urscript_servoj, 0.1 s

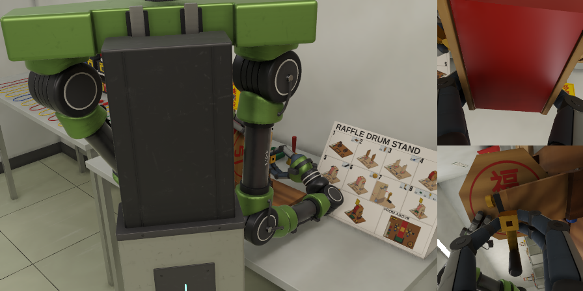R joints 53 -13 94 127 -89 90, 440 -324 172, 80 60 -6, -14 10 -98, 19, tips 0 -19 145, 12 16 145, -12 17 146. L joints -49 23 101 -37 -82 -88, 542 -230 243, 39 -54 -74, 81 59 0, 79, tips 0 48 145, 12 -48 147, -12 -48 146. Torso joints 638. Base. Camera -967 10 905, 90 -10 -43, -13 -99 -3
servoj([0.9307, -0.2283, 1.6440, 2.2117, -1.5599, 1.5705]) # right
rq_move(217) # right
set_thumb([0.000, -0.019, 0.145]) # right
set_index([0.012, 0.016, 0.145]) # right
set_middle([-0.012, 0.017, 0.146]) # right
servoj([-0.8638, 0.3999, 1.7667, -0.6510, -1.4232, -1.5313]) # left
rq_move(96) # left
set_thumb([0.000, 0.048, 0.145]) # left
set_index([0.012, -0.048, 0.147]) # left
set_middle([-0.012, -0.048, 0.146]) # left
set_torso([0.638])
set_base([0.000, 0.000, 0.0000])

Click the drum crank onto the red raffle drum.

servoj([0.9334, -0.2349, 1.6499, 2.2093, -1.5619, 1.5724]) # right
rq_move(247) # right
set_thumb([0.000, 0.020, 0.121]) # right
set_index([0.012, -0.019, 0.124]) # right
set_middle([-0.012, -0.020, 0.124]) # right
servoj([-0.8656, 0.3996, 1.7680, -0.6548, -1.4252, -1.5311]) # left
rq_move(126) # left
set_thumb([0.000, -0.003, 0.128]) # left
set_index([0.012, -0.005, 0.137]) # left
set_middle([-0.012, -0.004, 0.137]) # left
set_base([0.000, 0.000, 0.0002])
